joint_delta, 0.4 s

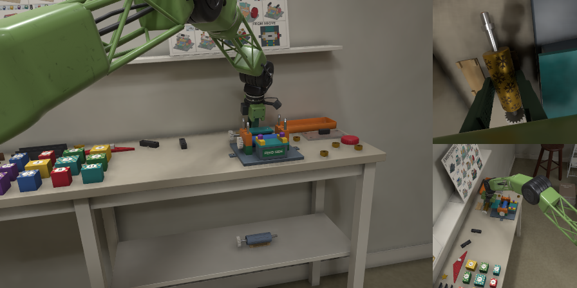R joints 4 69 54 13 46 45, 1181 -38 17, 21 15 -97, -81 -52 -26, 36. Torso joints 681. Base. Camera 50 -381 382, 87 38 -32, 38 -92 -5

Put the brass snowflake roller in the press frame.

R501484508498508502465 B500500500
